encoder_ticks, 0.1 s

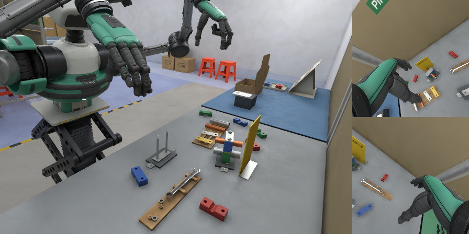R joints 113 46 -64 100 -107 99 -132, 556 -175 360, 0 0 -100, 100 0 0, 96, tips 15 -12 123, 21 106 124, 4 106 125, -13 107 122, -28 104 102. L joints 114 42 -53 90 69 -109 40, 555 214 423, 0 0 -100, -100 -3 0, 85, tips 15 4 124, 23 -94 125, 6 -98 125, -10 -40 66, -22 -39 60. Torso joints 174. Base. Camera 889 -473 483, -51 76 -42, 81 58 6
3336,2573,1319,3182,835,3174,547,96,15,-12,123,21,106,124,4,106,125,-13,107,122,-28,104,102,3341,2528,1446,3073,2836,806,2500,85,15,4,124,23,-94,125,6,-98,125,-10,-40,66,-22,-39,60,174,0,0,2048

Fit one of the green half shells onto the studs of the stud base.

3337,2572,1319,3180,835,3175,546,96,15,-12,123,21,106,124,4,106,125,-13,107,122,-28,104,102,3313,2593,1401,3094,2823,861,2519,64,15,-7,124,23,-82,125,6,-86,125,-10,-40,66,-21,-39,59,173,0,0,2048
